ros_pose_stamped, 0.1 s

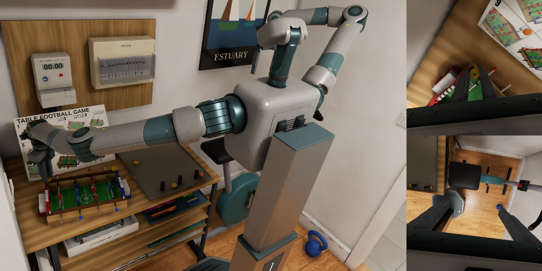R 461 -386 1377, 0 0 -100, 0 -100 0, 128. L 613 671 925, 1 0 -100, 72 -70 0, 23. Base. Camera -569 806 1903, 65 -54 -53, -57 -81 14
right_pose: {position: {x: 0.4612, y: -0.3860, z: 1.3769}, orientation: {x: -1.000, y: 0.000, z: 0.001, w: 0.000}}
right_gripper: {position: 0.1280}
left_pose: {position: {x: 0.6134, y: 0.6713, z: 0.9246}, orientation: {x: 0.921, y: 0.389, z: 0.003, w: 0.001}}
left_gripper: {position: 0.0234}
base: {forward: 0.0000, left: 0.0000, turn_left: 0.000}

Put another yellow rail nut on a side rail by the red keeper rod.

right_pose: {position: {x: 0.4616, y: -0.3862, z: 1.3767}, orientation: {x: -1.000, y: 0.000, z: 0.001, w: 0.001}}
left_pose: {position: {x: 0.6131, y: 0.6695, z: 0.9231}, orientation: {x: 0.922, y: 0.388, z: -0.001, w: 0.002}}
left_gripper: {position: 0.0005}
base: {forward: 0.0000, left: 0.0001, turn_left: 0.000}
